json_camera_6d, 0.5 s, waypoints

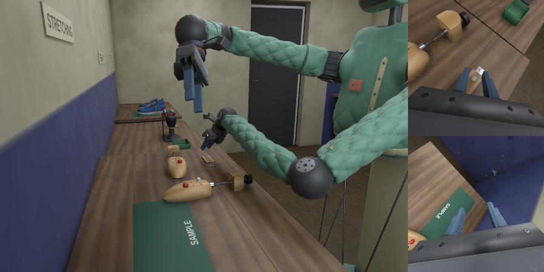R -23 -79 645, 4 91 -40, -29 -37 -88, 50. L 10 51 1330, -43 62 65, 73 -18 66, 29. Base. Camera 460, -1 -97 -26
{"right": {"position": [-0.023, -0.079, 0.645], "rotation": [0.955, -0.156, -0.251, -0.292, -0.373, -0.881], "gripper": 0.050}, "left": {"position": [0.010, 0.051, 1.330], "rotation": [-0.531, -0.760, 0.374, 0.729, -0.185, 0.659], "gripper": 0.029}, "base": [0.000, 0.000, 0.000]}

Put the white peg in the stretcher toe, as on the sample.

{"right": {"position": [-0.023, -0.079, 0.645], "rotation": [0.955, -0.157, -0.251, -0.292, -0.373, -0.881], "gripper": 0.050}, "left": {"position": [0.012, 0.082, 1.340], "rotation": [-0.527, -0.760, 0.380, 0.734, -0.182, 0.654], "gripper": 0.029}, "base": [0.000, 0.000, 0.000]}
